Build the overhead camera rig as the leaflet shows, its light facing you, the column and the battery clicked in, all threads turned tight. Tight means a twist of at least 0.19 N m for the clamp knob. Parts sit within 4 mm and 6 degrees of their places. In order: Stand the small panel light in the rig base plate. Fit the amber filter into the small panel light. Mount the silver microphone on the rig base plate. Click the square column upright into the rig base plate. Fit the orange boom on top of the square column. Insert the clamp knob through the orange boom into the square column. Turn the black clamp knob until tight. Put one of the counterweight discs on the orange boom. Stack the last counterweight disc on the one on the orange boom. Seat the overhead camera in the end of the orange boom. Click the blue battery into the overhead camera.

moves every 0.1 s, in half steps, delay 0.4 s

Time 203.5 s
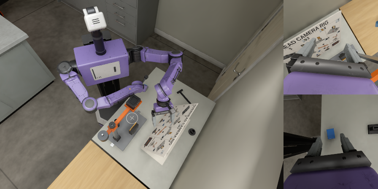C561 R519775422527581552589500454060e430725354 L540707318511584448402501481094e565686421

R507520513
R503510506
hold
hold
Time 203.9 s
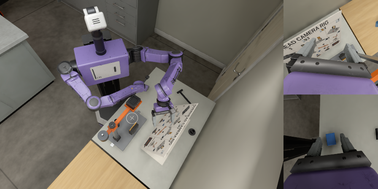C561 R522783427527581552589500454060e434729359 L540707318511584448402501481094e565686421

R500500500500500502460
R500500500500500502460
R500500500500500500460
R498500500500500500471
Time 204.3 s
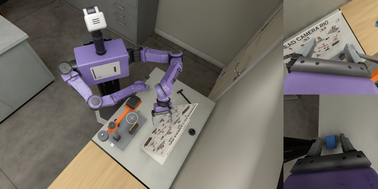C561 R523785429527581552589500454060e435731361 L540707318511584448402501481094e565686421

hold
hold
hold
R500474500
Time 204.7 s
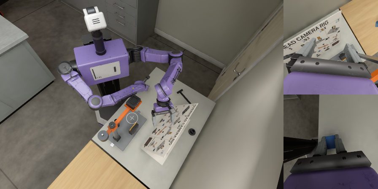C561 R523785429527581552589500454029e435731361 L540707318510584447402501481094e565686421

R498444498500500498500
R493410489499502494500
R484390476499502488500
R476382461500504480500
R469384449500504474500
R463386442501504472500
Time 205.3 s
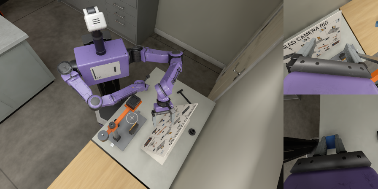C561 R523781429527581552589500454029e435728360 L540707318510584448402501481094e565686421

R462388440499504472500
R462390440498504474500
R462390440496504478500
R462390440494506481500
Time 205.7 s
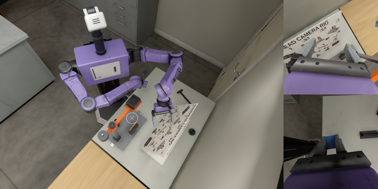C561 R519761423537578551587490451029e427721351 L540707318510584447402500481094e566686421

R462390440491506487500
R462390440489506493500
R460390440488506499500
R460392436487506505500
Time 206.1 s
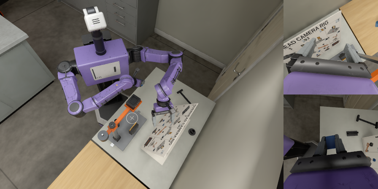C561 R512740411552570549582475449029e412715343 L540707318510584447402501481094e566686421

R462394432487508509500
R467400423491508513500
R472408413496508518500
R481422400506506523500
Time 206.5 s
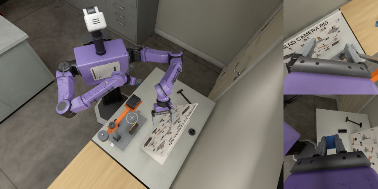C561 R506722401558570543579467448029e402705340 L540707318510584447402501481094e566686421

R490436391512506525500
R501452384517506528500
R505466384521506530500
R507496402520504526500
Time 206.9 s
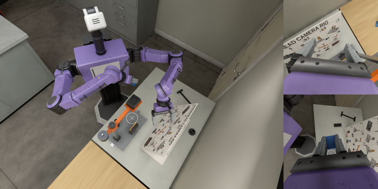C561 R499701386554577534578469446029e396692341 L540707318511584447402501481094e566686421

R507522428514504517500
R504538458509502509500
R500534482504502504500
R498522496
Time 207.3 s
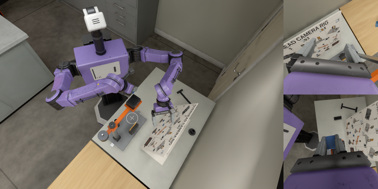C561 R498691365541581541580489441029e400683344 L540707318511584448402501481094e565686421

hold
hold
hold
hold
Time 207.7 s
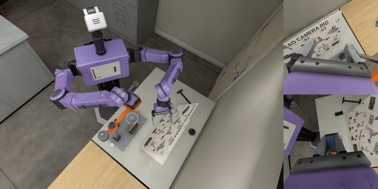C561 R499696356535581546580500440029e404684345 L540707318511584448402501481094e565686421

hold
hold
hold
hold
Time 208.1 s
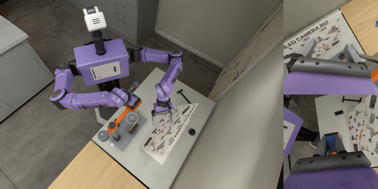C561 R499697356535582546579500439029e403684345 L540707318510584447402501481094e565686421

R500504500
R502508502
R500510500
R500512500
R500512500
R500512502
R500512500
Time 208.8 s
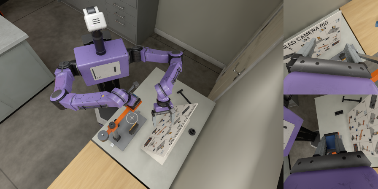C561 R499697356535582546579500439029e403685344 L540707318510584448402501481094e565686421

R500512500
R500510500
R500510500
R500512500
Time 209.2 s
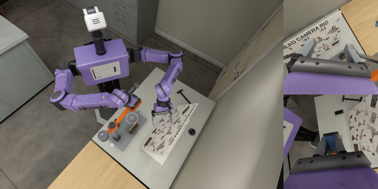C561 R499700356535582546579500439029e403686344 L540707318511584448402501481094e565686421

R500516500
R500518498
R500520498
R500522498
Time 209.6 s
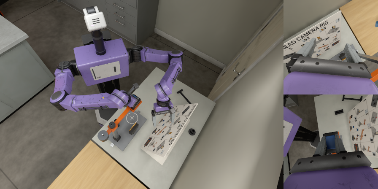C561 R499701356535582546579500439029e403687343 L540707319511584447402501481094e565686421

R500524498
R500526498
R500528498 L500500496
R500530498
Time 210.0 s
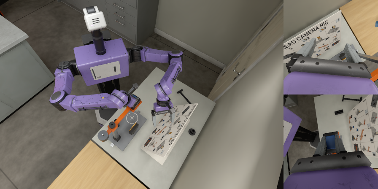C561 R499701356536581546579499439029e402687343 L540706319511584447402501481094e566686421

R498500496500500500500 L498502496
hold
hold
hold
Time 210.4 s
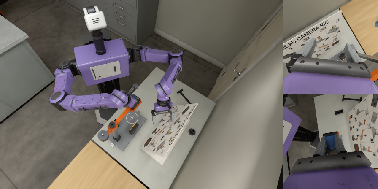C561 R499702356536581546579499439029e402688343 L540706319511584447402501481094e566686421

hold
R500500498
R500496498
R500494498
